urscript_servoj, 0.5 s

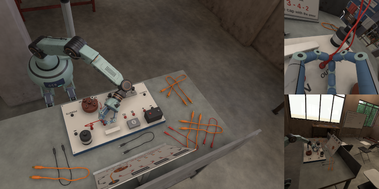R joints -40 49 66 102 -84 30, 608 217 70, 56 -75 -35, -78 -62 6, 10, tips 0 -16 132, 10 5 132, -10 6 133. Torso joints 128. Base. Camera 1153 115 1047, -52 32 -79, 40 91 10
servoj([-0.6902, 0.8520, 1.1506, 1.7781, -1.4708, 0.5215])
rq_move(237)
set_thumb([0.000, -0.016, 0.132])
set_index([0.010, 0.005, 0.132])
set_middle([-0.010, 0.006, 0.133])
set_torso([0.128])
set_base([0.000, 0.000, 0.0000])

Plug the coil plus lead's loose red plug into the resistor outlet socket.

servoj([-0.6797, 0.8116, 1.1436, 1.9071, -1.3964, 0.4552])
rq_move(255)
set_thumb([0.000, -0.009, 0.128])
set_index([0.009, 0.001, 0.130])
set_middle([-0.009, 0.001, 0.130])
set_base([0.000, 0.000, -0.0001])
